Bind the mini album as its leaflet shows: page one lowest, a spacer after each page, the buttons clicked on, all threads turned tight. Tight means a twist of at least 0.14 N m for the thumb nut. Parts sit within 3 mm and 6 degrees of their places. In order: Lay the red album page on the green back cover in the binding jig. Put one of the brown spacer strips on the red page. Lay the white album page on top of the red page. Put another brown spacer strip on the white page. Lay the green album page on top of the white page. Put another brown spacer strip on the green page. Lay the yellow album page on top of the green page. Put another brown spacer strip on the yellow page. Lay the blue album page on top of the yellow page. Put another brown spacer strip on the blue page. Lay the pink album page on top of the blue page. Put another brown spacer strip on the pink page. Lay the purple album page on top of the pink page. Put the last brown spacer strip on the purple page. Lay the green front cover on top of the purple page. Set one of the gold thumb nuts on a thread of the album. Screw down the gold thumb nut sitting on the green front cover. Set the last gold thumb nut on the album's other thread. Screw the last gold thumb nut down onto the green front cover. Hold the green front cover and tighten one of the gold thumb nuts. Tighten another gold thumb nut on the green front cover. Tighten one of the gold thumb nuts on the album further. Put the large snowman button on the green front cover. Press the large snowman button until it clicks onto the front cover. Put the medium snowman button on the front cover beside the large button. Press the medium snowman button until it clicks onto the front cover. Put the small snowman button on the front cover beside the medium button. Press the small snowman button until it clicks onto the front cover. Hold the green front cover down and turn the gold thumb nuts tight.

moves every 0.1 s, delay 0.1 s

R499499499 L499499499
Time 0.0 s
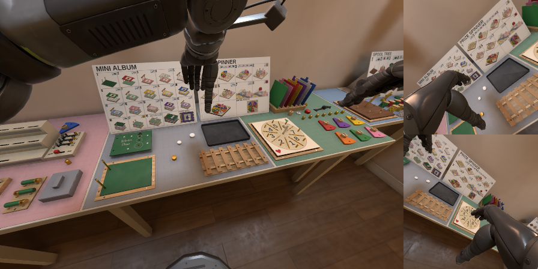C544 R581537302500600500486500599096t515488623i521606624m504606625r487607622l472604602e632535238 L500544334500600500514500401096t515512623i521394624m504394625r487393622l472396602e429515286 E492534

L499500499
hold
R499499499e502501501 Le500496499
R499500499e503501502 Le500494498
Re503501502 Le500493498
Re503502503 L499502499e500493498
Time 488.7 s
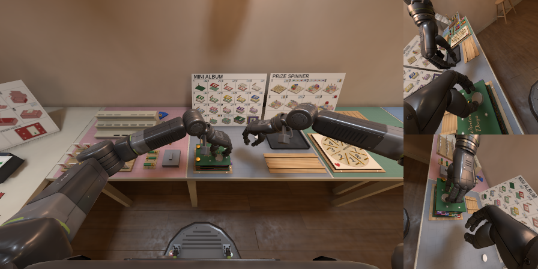C548 R551618342500600500418500557008t515535624i524559625m506559625r490540566l478539559e624556274 L517625333500600500402500483025t516472624i524433625m507433625r490459564l479460557e421590304 E500547

Lt499497500i500504500
L499499499t500495500i500505500m500505500
Lt500495500i500505500m500505500
Li500505500m500505500
Lt500496500i500505500m500505500
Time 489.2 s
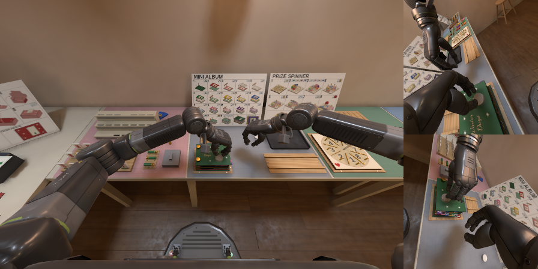C548 R551618342500600500418500557008t515535624i524559625m506559625r490540566l478539559e624556274 L517624333500600500402500483012t515467624i524440625m507441625r490460566l479460559e421589304 E500547

Lt500495500i500505500m500505500
Lt500495500i500505500m500505500
R500499500t500498500i500502500m500502500 L498499499t500495500i500505500m500505500
R509502513500503500500t500492500i500508500m500508500 L484498503500497500500t500495500i500505500
R521505529500506500500t500487500i500513500m500513500 L465498508500493500500t500498499i500502499m500501499
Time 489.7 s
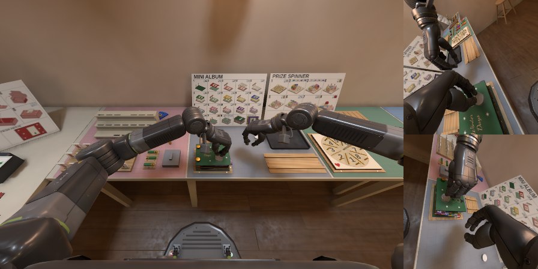C548 R552618343500600500418500558010t515534624i524560625m506560625r490540566l478539559e624556274 L516624333500600500402500482000t515460625i524447626m507448625r490459566l479460559e421589304 E500547

R527506537500508500500t500488500 L455497511500491499500t500493498i499504499m499504499r500500498l500500499
R527507538500509499500i500507500 L454497511500491499500t501488496i498506498m499506497r500500497l500500497
R529507539501509499500 L454498511500491500500l501500497
R529506539501509500500 L455497511500491500500t500497499i500502499m500502499r500500497
R529507538501509500500e487504518 L455497511500491500500t500497499i500502499r500500497l501499498
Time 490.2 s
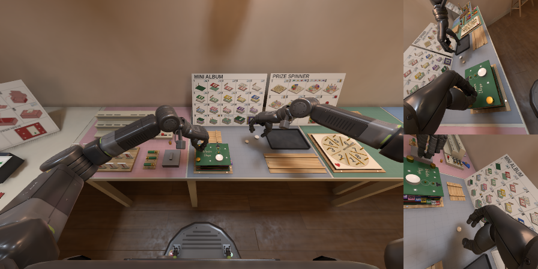C548 R569623365500600499429500571036t515521624i524572625m506572625r490540566l478539559e620560281 L491623340501600500407501464000t515457624i523449625m506450625r491460563l479460556e400588295 E500547

R528507538501508499500 L454498511500491501500
R518503526501506499500 L454497511500491500500r499499498l500499498
R506500509 L455497511500491500500l500500499
L470498506500494500500
R500498498 L488499501
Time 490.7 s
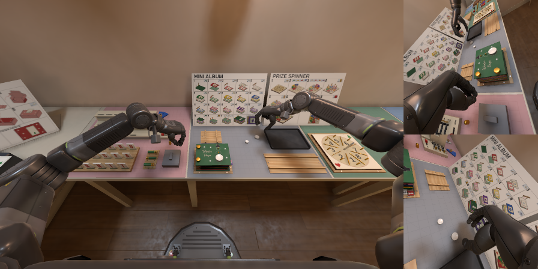C548 R577625376500600500436500577036t515521624i524572625m506572625r490540566l478539559e615561286 L469622345500600500413501450000t515458624i524449625m506450625r490459560l479459554e387585286 E500547

R500499499500500500500 Ll500500501
hold
hold
hold
hold
hold
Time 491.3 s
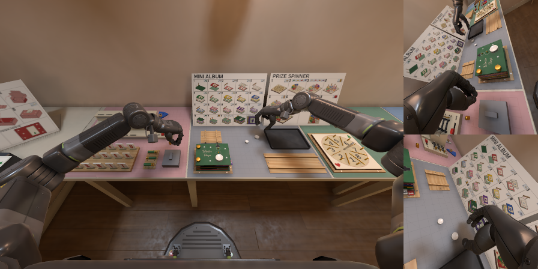C548 R577625376500600500436500577036t515521624i524572625m506572625r490540566l478539559e615561286 L468622345500600500413500450000t515458624i524449625m506450625r490459560l478459555e387585286 E500547

L501499499
hold
hold
L499499499
R499504499
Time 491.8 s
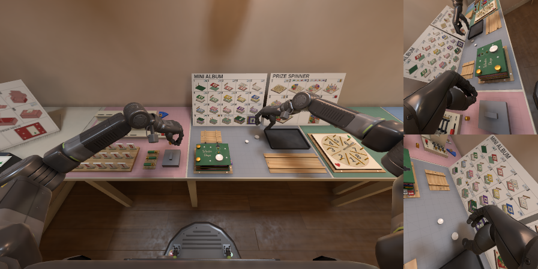C548 R577625376500600500436500577036t515521624i524572625m506572625r490540566l478539559e615561286 L469622345500600500413500450000t515458624i524449625m506450625r490459560l478459555e387585286 E500547

R499517499
R499527498
R499531498
R500526499
R500514499
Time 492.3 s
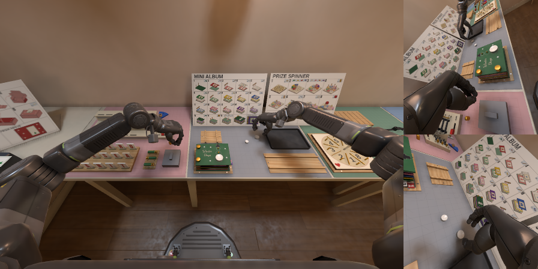C548 R577637376500600500436500577036t515521624i524572625m506572625r490540566l478539559e613566287 L468622345500600500413500450000t515458624i524449625m506450625r490459560l478459555e387585286 E500547

hold
hold
hold
R500504499
R500510499
R499512499
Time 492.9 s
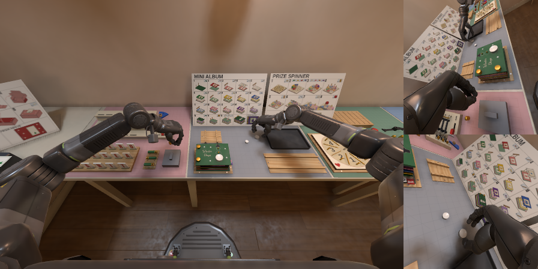C548 R577640376500600500436500577036t515521624i524572625m506572625r490540566l478539559e613569288 L468622345500600500413500450000t515458624i524449625m506450625r490459560l478459555e387585286 E500547

R499511499e496503503
R499511499
R500509499
R499506498
hold
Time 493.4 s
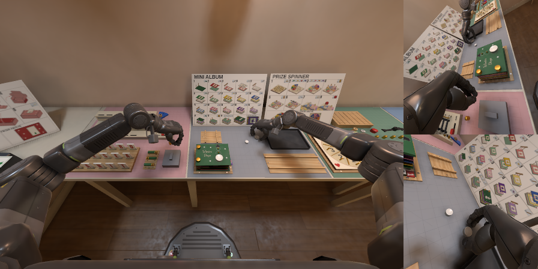C548 R577647376500600500436500577036t515521624i524572625m506572625r490540566l478539559e611572288 L468622345500600500413500450000t515458624i524449625m506450625r490459560l478459555e387585286 E500547

R500500499
hold
Rt501503500i500498500m500498500
Rt500505500i500496500m500495500
hold
Rt500505500i500495500m500495500
Rt500505500i500496500m500495500
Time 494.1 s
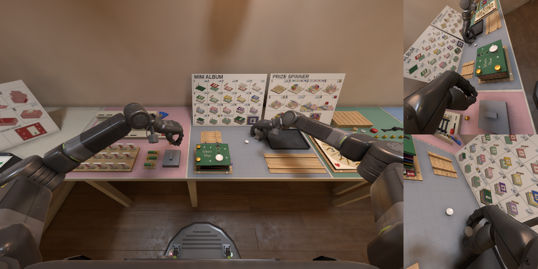C548 R577647376500600500436500577030t515523624i524569625m506567625r490540566l478539559e611572289 L468622346500600500413500450000t515458624i524449625m506450625r490459560l478459555e387585286 E500547

Rt500505500i500496500m500495500
Rt500506500i500495500m500495500
Rt500507499i500495500m500495500
Rt500508499i500495500m500495500
Rt500508499i500495500m500495500
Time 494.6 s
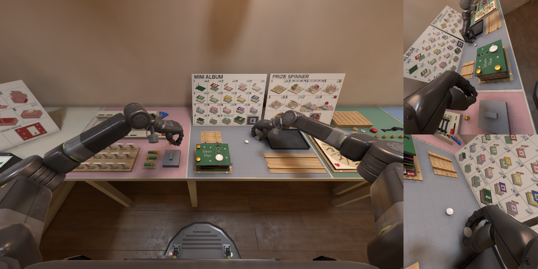C548 R577647376500600500436501577020t515525625i524561626m506559626r490540566l478539559e611572289 L469622346500600500413500450000t515458624i524449625m506450625r490459560l478459555e387585286 E500547

Rt500505499i500499500m500499500
Rt501510498i499498499m500498499r500500499l500500499
Rt501515496i499496498m499496497r500500497l501500497
Rt501517496i499495498m499494497
R499499499i499493498r500500497l501501497
R499495499t501516496m500494498r500500497l501501497
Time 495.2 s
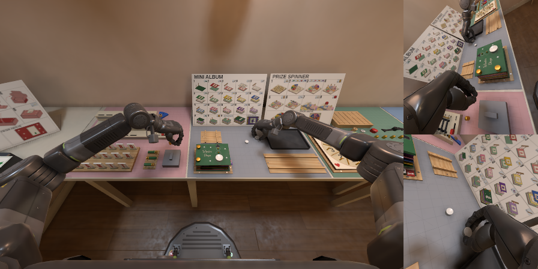C548 R577647376500600500436501577018t515527625i524561625m506559625r490540563l479539556e611572289 L469622346500600500413500450000t515458624i524449625m506450625r490459560l478459555e387585286 E500547

R500487499
R500471499m500493497r500500497l500500498
R499457499t501514496r500501497l500500498
R500452499
R496456497500499500500e507479497
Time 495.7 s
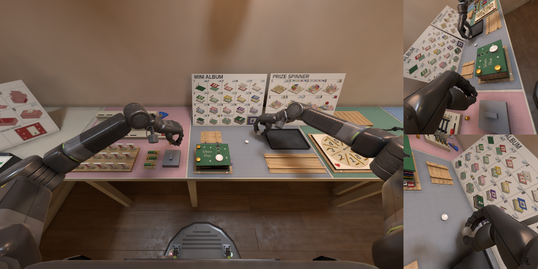C548 R577632376500600500436500577017t515528625i524561626m506559625r490540559l479540553e614565286 L468622345500600500413500450000t515458624i524449625m506450625r490459560l478459555e387585286 E500547

R480472488500493500500r500501498l500501499e505485497
R463489477499487500500e502494499
R455497472499485500500e500498500
R454498472500485500500r499501499l500501499e499499501
R453498472500485500500e497501503
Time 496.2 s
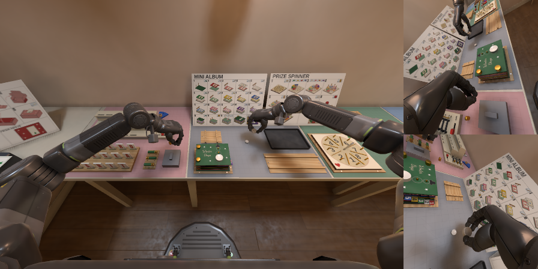C548 R562624367501600500423501564017t515528625i524561626m506559625r490541557l478541552e616560285 L468622346500600500413500450000t515458624i524449625m506450625r490459560l478459555e387585286 E500547

R454498472500484500500e495501506
R454497472500484501500e493500508
R454497472500485501500e490500511
R454497472500485500500
R454498472499485500500
